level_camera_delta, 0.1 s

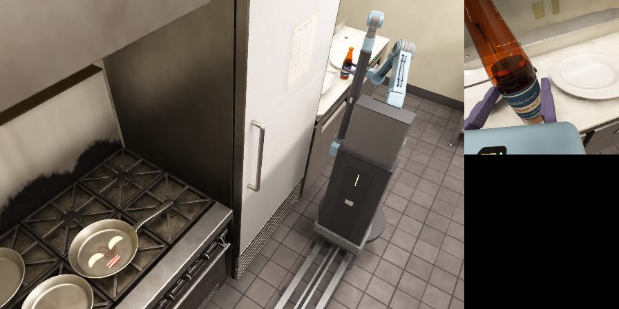R 811 1327 2222, -65 1 76, 76 -1 65, 72. Base. Camera 1435, 1 70 72, 100 -1 0

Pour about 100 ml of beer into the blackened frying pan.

R487501514500500500500
